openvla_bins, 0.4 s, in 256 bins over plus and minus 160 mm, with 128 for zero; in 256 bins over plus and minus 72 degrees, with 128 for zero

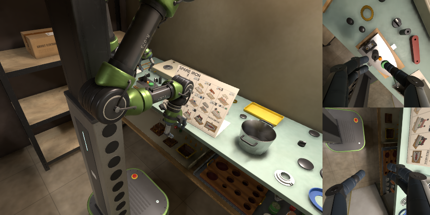R 69 107 902, 18 65 74, 68 -62 38, 49, tips 0 -34 146, 12 32 147, -12 32 147. L -113 -282 1427, -4 81 58, 100 4 1, 34, tips 0 26 145, 12 -25 147, -12 -25 146. Base. Camera 775, 4 -81 -59

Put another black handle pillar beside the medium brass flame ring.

128 128 128 128 128 128 100 128 128 128 128 128 128 128 128 128 126 154 147 128 128 128 67 128 127 128 128 130 128 128 130 128 128 128 128
